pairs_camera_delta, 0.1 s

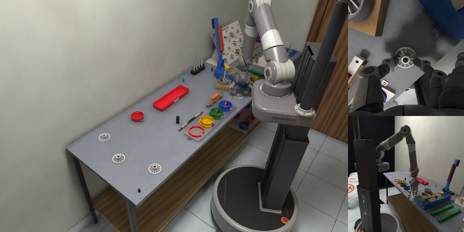R 471 -170 1993, 2 70 71, 100 1 -5, 36, tips 0 -31 176, 30 125 157, 0 28 178, -30 125 156. Base. Camera 1949, 0 -78 -62

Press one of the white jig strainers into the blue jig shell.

position x=-1 y=+6 z=+4 rotation rx=+0.1 ry=+0.0 rz=+0.0 grip=-9 thumb thumb_x=+0 thumb_y=+5 thumb_z=+0 index index_x=+0 index_y=+0 index_z=+0 middle middle_x=+0 middle_y=-5 middle_z=+0 ring ring_x=+0 ring_y=+0 ring_z=+0 | base forward=+0 left=+0 turn_left=+0.0
